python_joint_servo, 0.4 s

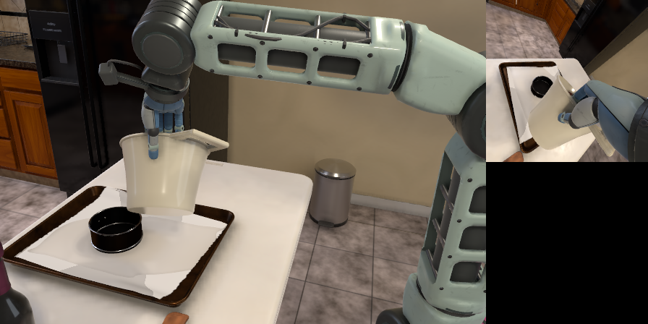R joints 106 -6 70 89 -20 78 71, 658 -365 287, 11 10 -99, -21 -97 -12, 0, tips 12 35 104, 15 47 105, 2 42 106, -11 44 101, -24 45 91. Camera 810 227 554, -43 -80 -43, -89 46 3
arm.servo_j([1.843, -0.112, 1.223, 1.552, -0.354, 1.356, 1.236])
arm.gripper.move(0.000)
arm.move_thumb(0.012, 0.035, 0.104)
arm.move_index(0.015, 0.047, 0.105)
arm.move_middle(0.002, 0.042, 0.106)
arm.move_ring(-0.011, 0.044, 0.101)
arm.move_little(-0.024, 0.045, 0.091)

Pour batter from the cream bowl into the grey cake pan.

arm.servo_j([1.692, 0.022, 1.209, 1.592, -0.513, 1.293, 1.309])
arm.move_thumb(0.011, 0.061, 0.090)
arm.move_index(0.016, 0.027, 0.095)
arm.move_middle(0.003, 0.036, 0.102)
arm.move_ring(-0.010, 0.042, 0.101)
arm.move_little(-0.024, 0.042, 0.090)
